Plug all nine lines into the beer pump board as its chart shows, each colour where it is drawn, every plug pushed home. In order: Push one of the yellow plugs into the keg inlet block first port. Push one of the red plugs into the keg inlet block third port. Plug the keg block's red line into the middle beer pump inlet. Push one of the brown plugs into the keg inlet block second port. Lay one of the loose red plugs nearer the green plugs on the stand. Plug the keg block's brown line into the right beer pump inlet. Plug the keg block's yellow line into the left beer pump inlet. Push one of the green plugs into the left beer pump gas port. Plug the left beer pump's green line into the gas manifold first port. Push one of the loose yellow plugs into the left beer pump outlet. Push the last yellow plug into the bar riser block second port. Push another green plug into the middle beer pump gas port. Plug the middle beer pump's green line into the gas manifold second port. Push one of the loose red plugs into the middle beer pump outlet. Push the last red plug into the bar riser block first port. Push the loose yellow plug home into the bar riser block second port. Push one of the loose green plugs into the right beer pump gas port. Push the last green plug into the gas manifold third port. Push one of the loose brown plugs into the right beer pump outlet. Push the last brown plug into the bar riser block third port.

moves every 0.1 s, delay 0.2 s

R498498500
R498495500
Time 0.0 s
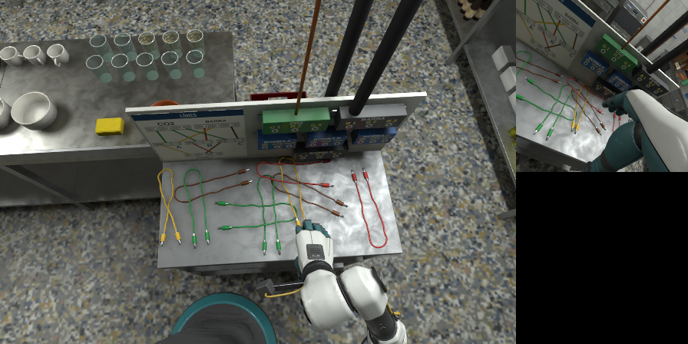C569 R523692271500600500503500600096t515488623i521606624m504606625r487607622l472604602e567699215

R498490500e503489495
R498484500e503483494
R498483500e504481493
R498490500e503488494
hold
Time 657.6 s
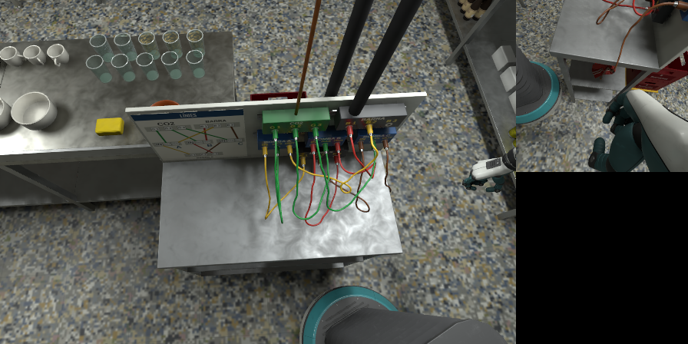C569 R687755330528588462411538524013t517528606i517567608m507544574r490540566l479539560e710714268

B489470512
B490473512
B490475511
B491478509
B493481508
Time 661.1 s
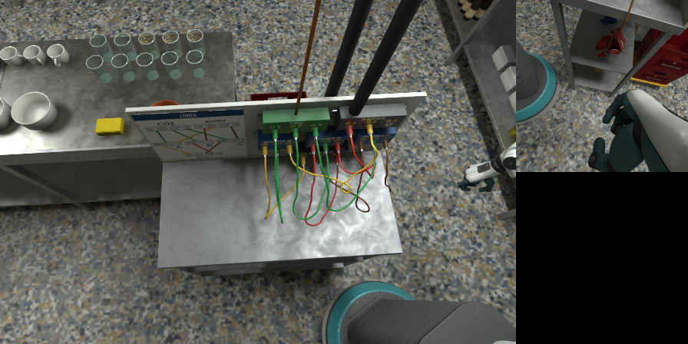C569 R703791340531588464409538517013t517528606i517567608m507544574r490540566l479539560e733747279

hold
hold
hold
hold
hold
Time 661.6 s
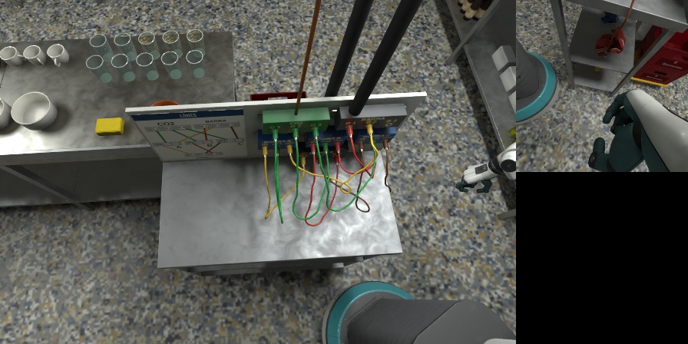C569 R703792340531588464409538517013t517528606i517567608m507544574r490540566l479539560e735748280

R500502499
R500507499e500507501
R500513498e502513501
R500520498e504518502
R500524499e503520502
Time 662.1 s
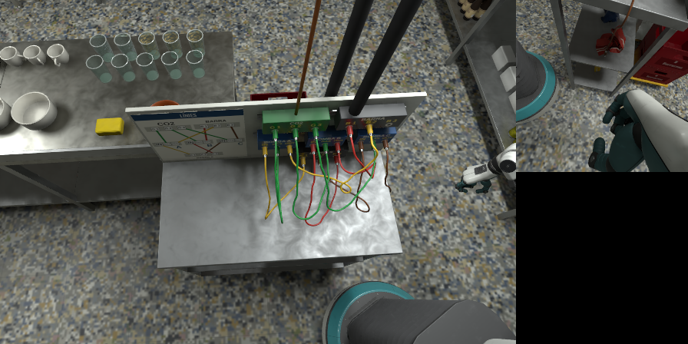C569 R703796339531588464409538517013t517528606i517567608m507544574r490540566l479539560e735751280

R500526499500500500500e502521502
R499523498e503519502
R500520498e505517502
R500520498500500500500e505516503
R500519499e505515503
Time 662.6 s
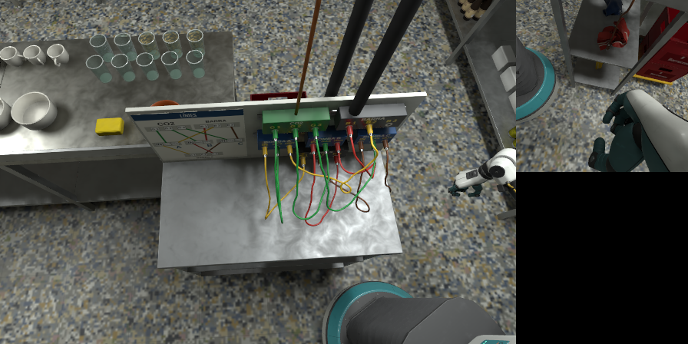C569 R703808339531588464409539517013t517528606i517567608m507544574r490540566l479539560e737759280

R500519499e506514503
R500520499e506514503
R500521498e506514503
R500519498e506512503
R500516498500500500500e506509504
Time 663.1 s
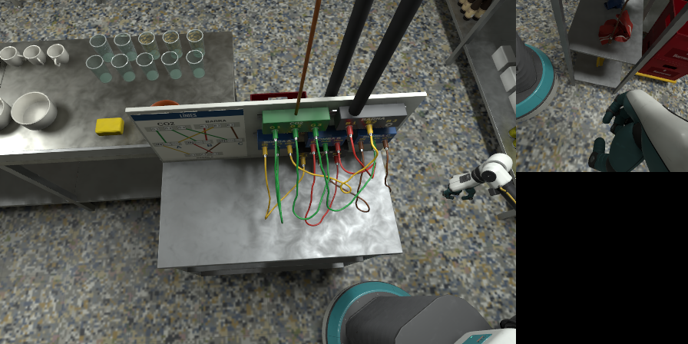C569 R703819339531588464409539517013t517528606i517567608m507544574r490540566l479539560e740766281

R500517499e506508504
R500518498e507507505
R500519499e507504505
R500519499e507501506
R500520499e507496507
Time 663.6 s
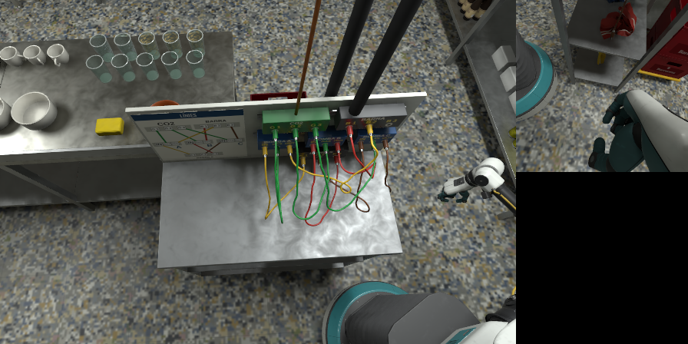C569 R703828339531588464409539516013t517528606i517567608m507544574r490540566l479539560e743769283

R500523498e505496509
R500526498499500499500e501506508
R501529497498500498500e498512509
R501525497497500498500e497496513
R501515497e497492510
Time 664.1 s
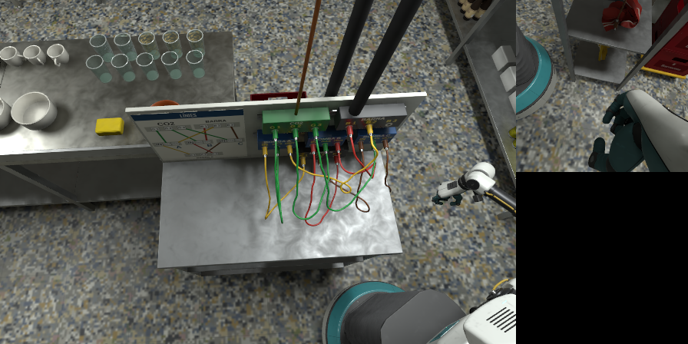C569 R703841339532587462410540516013t517528606i517567608m507544574r490540566l479539560e745769287

Re498497504
hold
hold
hold
hold
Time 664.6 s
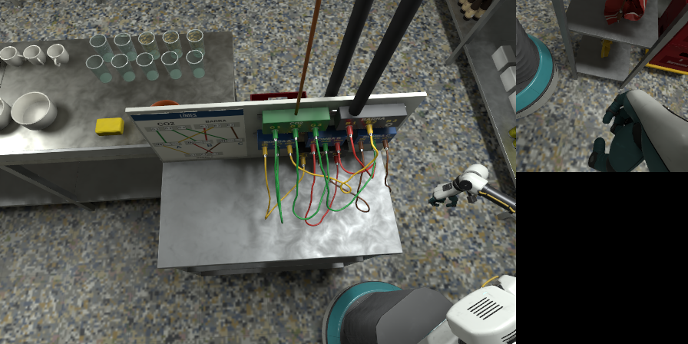C569 R703845339533586461410541515013t517528606i517567608m507544574r490540566l479539560e744766290

R498506495498499506500
R494515491495496512500
R484526487493492519500
R474532485493488522500
R463533484494484524500
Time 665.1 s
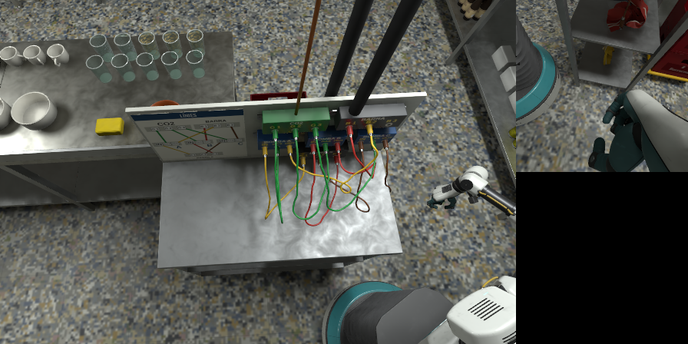C569 R700851337523588458405529509013t517528606i517567608m507544574r490540566l479539560e743780287

R455531484496481525500
R451525486500479526500
R451520488504479526500
R456514491509479525500
R462510493513481523500
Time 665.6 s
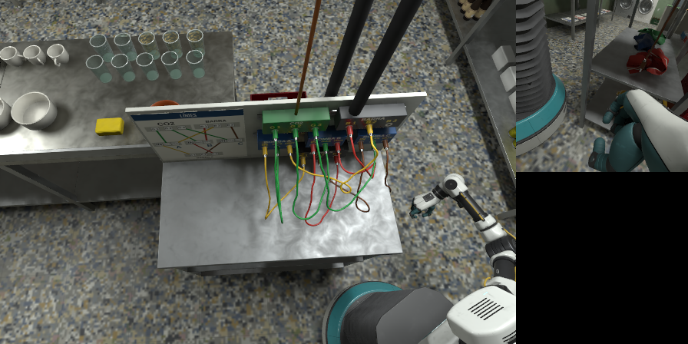C569 R678865330498590457404487477013t517528606i517567608m507544574r490540566l479539560e726810285

R469506498517483522500
R475504501520485522500
R480500504523487521500
R483498505525489520500
R483494506526491519500
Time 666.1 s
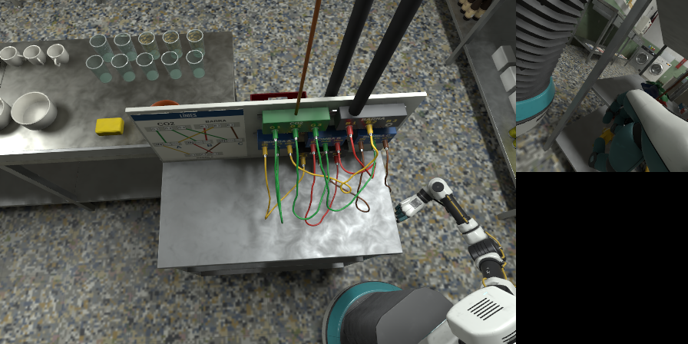C569 R662869331473594480424466444013t517528606i517567608m507544574r490540566l479539560e719817284

R482491505527492518500
R478487504527492519500
R474485502526493519500
R470483500526494520500
R467481498527494520500
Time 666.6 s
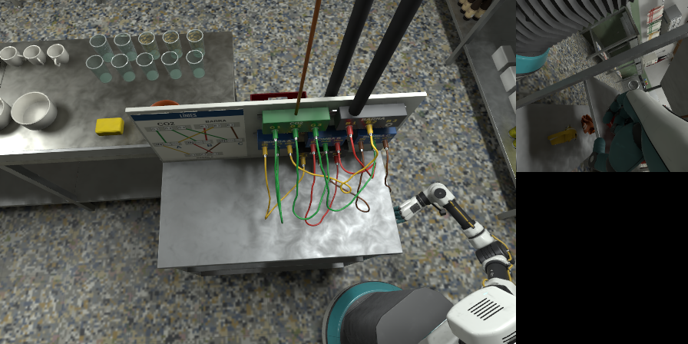C569 R650864335442579517445477420013t517528606i517567608m507544574r490540566l479539560e726814280

R465480498526495520500
R464481498524497519500
R463485499520498517500
R463489501517499514500
R465496504512499509500
